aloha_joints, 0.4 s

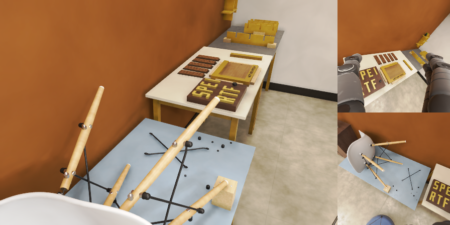R joints 159 10 -144 140 -84 -13 -57, 667 -325 785, 70 -64 -32, -53 -77 36, 152, tips 0 -92 177, 15 90 178, -15 90 178. Torso joints 749. Base. Camera 454 961 889, 41 -75 -51, -88 -47 0
[2.781, 0.180, -2.509, 2.438, -1.462, -0.229, -0.994, 1.00, 0.000, -0.092, 0.177, 0.015, 0.090, 0.178, -0.015, 0.090, 0.178, 0.749, 0.000, 0.000, 0.000]

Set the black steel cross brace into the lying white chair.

[2.776, 0.174, -2.507, 2.430, -1.461, -0.225, -0.998, 1.00, 0.000, -0.092, 0.177, 0.015, 0.090, 0.178, -0.015, 0.090, 0.178, 0.749, 0.040, 0.026, 0.124]
